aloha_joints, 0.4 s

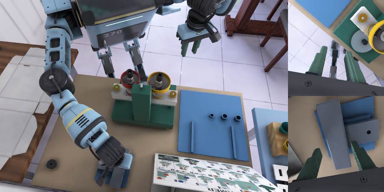R joints 117 19 -89 44 88 -86 61, 688 -224 88, 0 1 -100, -58 -81 -1, 58. L joints 149 39 -88 106 115 -102 68, 452 166 344, 0 0 -100, -4 -100 0, 35. Torso joints 337. Base. Camera 859 -180 871, -47 18 -86, 38 93 -1
[2.593, 0.675, -1.534, 1.842, 2.015, -1.778, 1.185, 0.32, 2.036, 0.329, -1.560, 0.775, 1.531, -1.494, 1.070, 0.53, 0.337, 0.000, 0.000, 0.000]

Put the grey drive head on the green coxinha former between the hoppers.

[2.614, 0.669, -1.525, 1.828, 2.027, -1.794, 1.183, 0.32, 2.042, 0.334, -1.556, 0.778, 1.526, -1.490, 1.068, 0.53, 0.328, 0.000, 0.000, 0.000]
